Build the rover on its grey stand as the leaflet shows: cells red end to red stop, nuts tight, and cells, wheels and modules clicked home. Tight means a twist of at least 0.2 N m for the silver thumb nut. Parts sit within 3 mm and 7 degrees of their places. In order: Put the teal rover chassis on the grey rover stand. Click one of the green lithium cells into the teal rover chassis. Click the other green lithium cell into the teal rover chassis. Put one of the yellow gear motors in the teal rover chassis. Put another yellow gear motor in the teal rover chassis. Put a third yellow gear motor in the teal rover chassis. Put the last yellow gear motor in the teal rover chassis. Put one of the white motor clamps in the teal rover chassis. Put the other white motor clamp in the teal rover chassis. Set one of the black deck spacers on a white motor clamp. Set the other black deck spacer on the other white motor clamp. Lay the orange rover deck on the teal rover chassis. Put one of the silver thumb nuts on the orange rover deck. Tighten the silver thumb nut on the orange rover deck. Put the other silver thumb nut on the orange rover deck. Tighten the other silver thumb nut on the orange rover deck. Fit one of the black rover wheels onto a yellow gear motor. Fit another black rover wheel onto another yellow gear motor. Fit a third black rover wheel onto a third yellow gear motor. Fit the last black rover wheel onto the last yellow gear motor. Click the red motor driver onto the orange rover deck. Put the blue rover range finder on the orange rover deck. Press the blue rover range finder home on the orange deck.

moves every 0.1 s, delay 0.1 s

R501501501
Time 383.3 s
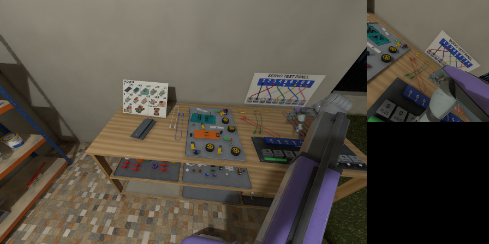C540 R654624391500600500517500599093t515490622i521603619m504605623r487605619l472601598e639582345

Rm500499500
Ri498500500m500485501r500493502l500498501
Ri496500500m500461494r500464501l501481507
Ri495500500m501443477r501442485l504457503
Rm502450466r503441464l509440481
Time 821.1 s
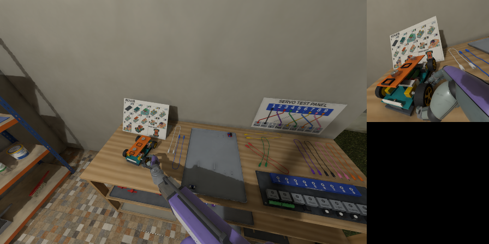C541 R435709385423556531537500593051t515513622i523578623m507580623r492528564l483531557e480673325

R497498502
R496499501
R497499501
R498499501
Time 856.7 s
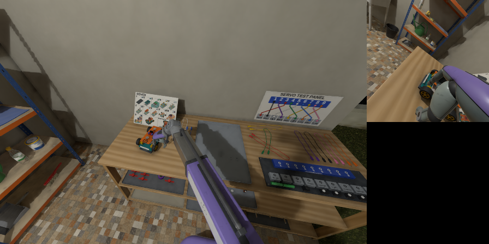C541 R468680394499600500404499529034t515511622i515584623m507537586r492532578l482532570e505628366

R561511478500496500500
R562511477499497499500
R562511477499497499500
R563512477499497499500
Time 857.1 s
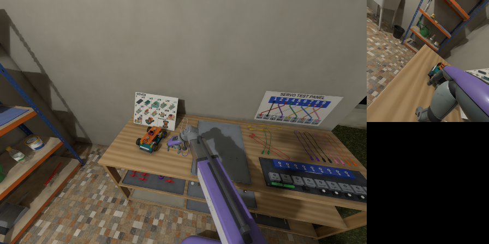C541 R492684385499600501403499524034t515511622i515584623m507537586r492532578l482532570e526632357

R562513477500496499500
R561514478500496499500
R560515478499497499500
R556517480499497499500
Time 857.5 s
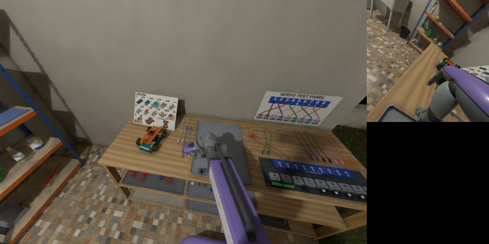C541 R516690377499600501402499520034t515511622i515584623m507537586r492532578l482532570e546636349

R550519482499497499500
R540521486499497499500
R529522490
R516520495500499499500
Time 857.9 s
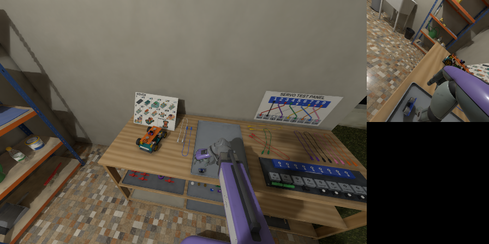C541 R532698371499600500401499516034t515511622i515584623m507537586r492532578l482532570e559643345

R508516498500499500500
R503509499
hold
hold
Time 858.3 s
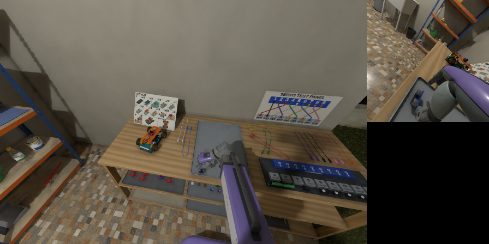C541 R534702370499600500401499515034t515511622i515584623m507537586r492532578l482532570e561646345

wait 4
R500500500
hold
hold
hold
R501508497
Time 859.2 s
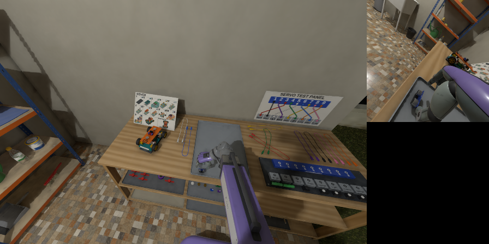C541 R534702370499600500401499515034t515511622i515584623m507537586r492532578l482532570e561646345

R502516496500501500500
R502520496
R502517499
R501510499
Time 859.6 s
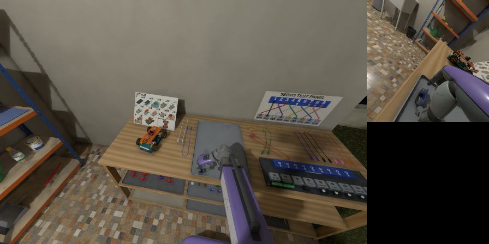C541 R534709369499600500401499516034t515511622i515584623m507537586r492532578l482532570e561652344

R501503500
hold
Rt500501500i500499500
Rt500504500i500496500
Rt500508500i500493500
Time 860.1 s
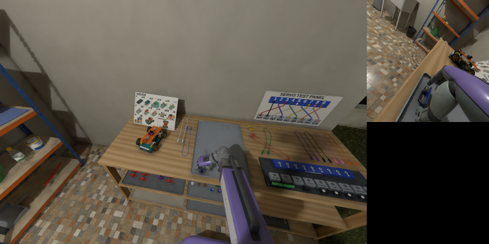C541 R535710369499600500401499516032t515512622i515582623m507537586r492532578l482532570e561653344

Rt500510500i500491500
Rt500508500i500490500
Rt500505500i500490500
Rt500496500i500496500
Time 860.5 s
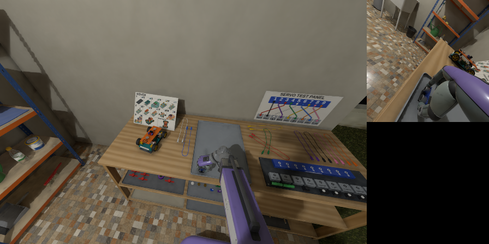C541 R535710369499600500401499516020t515520622i515574623m507537586r492532578l482532570e561653344

Rt501505498i501489498m500499497r500499497l501500498
Rt502516496i502483497m500498496r500499496l502499496
Rt502520495i502482496m500498496r500499496
Rt502523494i503480496m500498496r500499496l502499496
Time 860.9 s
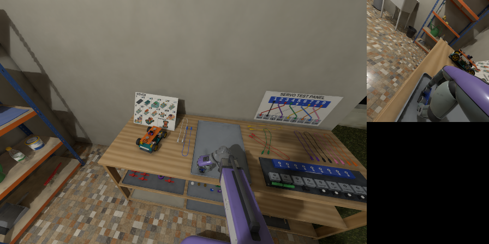C541 R535710369499600500401499516019t515518622i515570623m507535583r492531575l483531566e561653344

Rt502523494m500498496r500499496l501499496
Rm500499496r500499496l501499496
Ri502479495m500499496r500499496l501500496
Rm500499496r500499496
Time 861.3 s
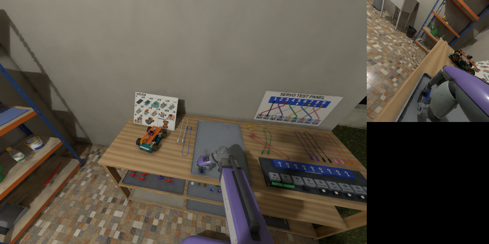C541 R535710369499600500401499516018t515519622i516570623m507533578r492529570l484530561e561653344

Rm500499496r500499496l501500498
R496494502t502521494m500499496r500499496l500500498
R488484506500501500500m500499496r500500496
R473478513500502500500
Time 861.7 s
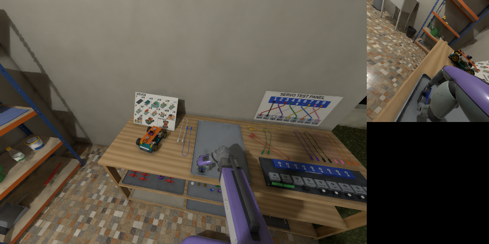C541 R532708370500600500401500517017t515519622i516570623m507532573r492528566l483530558e559650345

R458478520500503500500t502522494m500500497r499500497l500501499
R447480526500503500500
R442481528500503500500
R441481528501504501500
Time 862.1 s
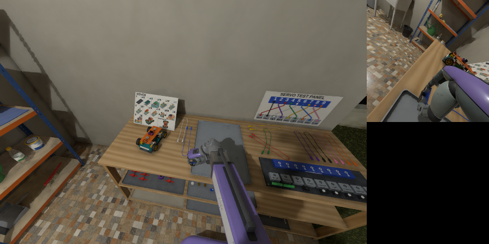C541 R513699380501600500402501521017t515519622i516570623m507532570r492529564l483531556e542644353

R441481527501504501500
R441481528500504501500
R442481528500504501500
R441480528501504501500
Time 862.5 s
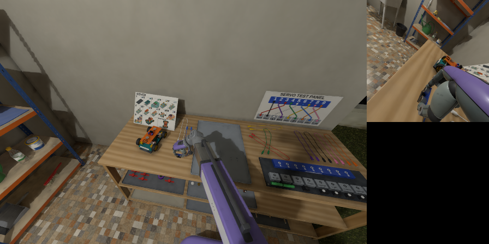C541 R488692391501600499403501526017t515519622i516570623m507532570r492528564l483531556e522638363

R442480528501504501500
R442481528501504501500
R442481528501504501500
R441481528501504501500
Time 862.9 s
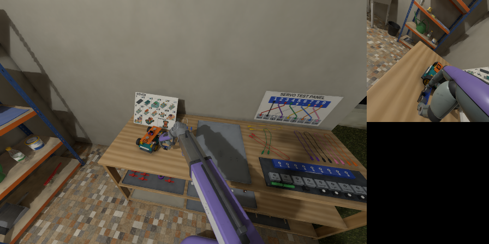C541 R465684402501600500405501531017t515519622i516570623m507532570r492528564l483531556e501632373

R441482528500504501500
R442485528500504501500
R445489526501504501500
R452495522501503501500
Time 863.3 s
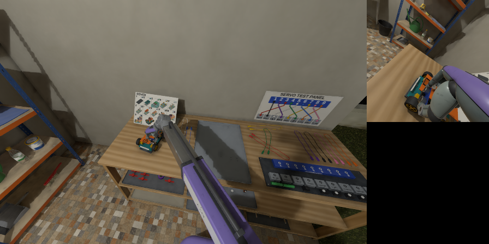C541 R441679413501600499407501536017t515519622i516570623m507532570r492528564l483531556e480627384

R462503518501503501500
R475509513
R488512506
R497510502500501500500
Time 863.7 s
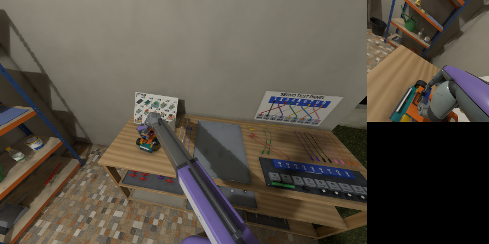C540 R425684418500600500408501539017t515519622i516570623m507532570r492528564l483531556e464632388

hold
R502501499
hold
hold
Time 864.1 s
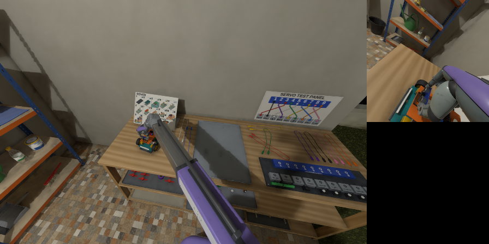C540 R425686418501600499408501540017t515519622i516570623m507532570r492528564l483531556e464633388

hold
R501501500
R501503500500501499500
R501504500
R500504500500501499500
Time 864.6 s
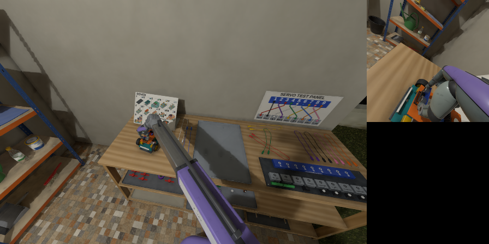C540 R425687418502600499409502541017t515519622i516570623m507532570r492528564l483531556e464634388

R501503500
R501502499
R501501499
R501501499
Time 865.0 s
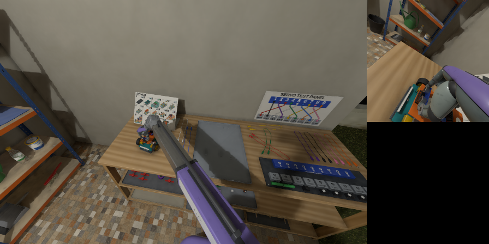C540 R425689418502600499409502541017t515519622i516570623m507532570r492528564l483531556e463636388

R501502500
R501502500
R500502499
R501502499
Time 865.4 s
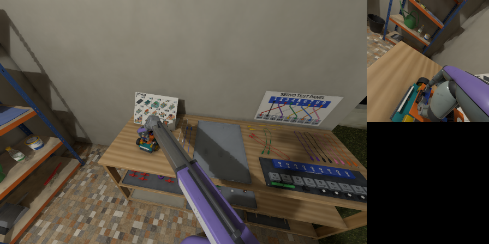C540 R425690418502600499409502541017t515519622i516570623m507532570r492528564l483531556e463637389

hold
R501501500
R501500499
Rt503521494
hold
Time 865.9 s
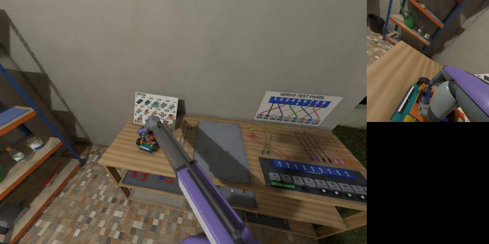C540 R425690418502600499409502541019t515518622i515572623m507532570r492529564l483531556e463637389

hold
Rt502512498i501488498
Rt500501500i500499500r500500499
Rt500499500i500501500r501500500
Rr499500500
Rt500499500r499500500
Rt500499500i500501500
Rt500496500i500504500
Ri500507500m500501507r500501506l500500506
Rt500498500i500505500r500501507l500500505
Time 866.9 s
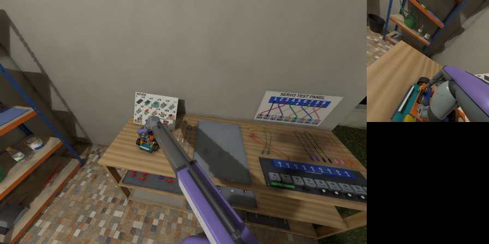C540 R425691418502600499409502541025t515515622i516577623m507532572r492529566l482531558e463637388

Rt500501500m500502509r500501504l500501509
Rm500503509r500501503l500501505
R501498500m499503508r500502506l500501505
R501495499m499501505r500501504l500501504
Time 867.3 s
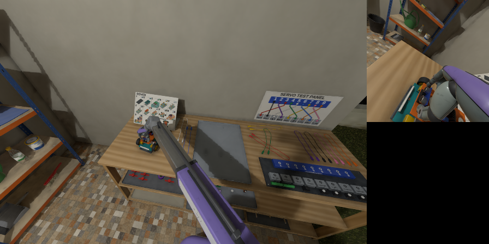C540 R425691418502600499409502541027t515515622i516579623m507535583r492530574l482531566e463637389

R502491498500499501500m500501503r500501503
R502487498501498502500r500500502l500501502
R502486498m500501501l500501502
R502488498501499501500
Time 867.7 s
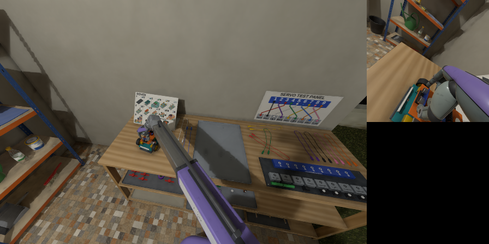C540 R425686418500600500408500540027t515516622i516579623m506536586r492531578l482532569e465634388

Rl500500502
Rl500500501
hold
Rt500502500i499498500
Rt500506500i499495500
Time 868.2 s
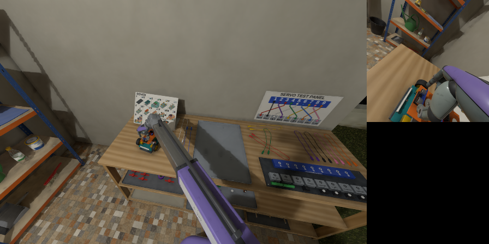C540 R425685418500600500408500539027t515516622i515579623m506536586r492531578l482532570e465633388

Rt500509500i499491500
Rt500509500i500492500
Rt500507500i500492499
Rt500508500i501492499
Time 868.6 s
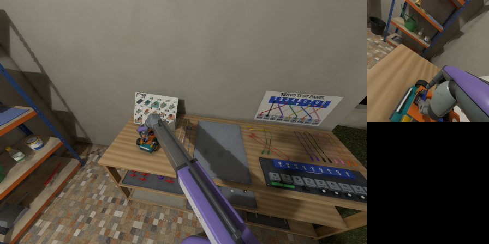C540 R425685418500600500408500539012t515526622i515569623m506536587r492531578l482532570e465633388

Rt500509500i501491499
Rt500510500i501493499
Rt500503500i501495499
Rt500503500i500499500
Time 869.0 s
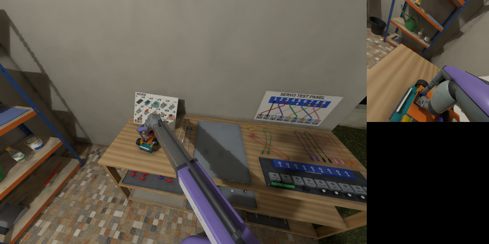C540 R425685418500600500408500539000t515535622i516559622m506536587r492531578l482532570e465633388

Rt500499500i499504501
Rt501505498i500502500m500499499r500500499l501500500
Rt500501500m500500501
Rt500501500m500500501l500500501
Ri500498500l500500501
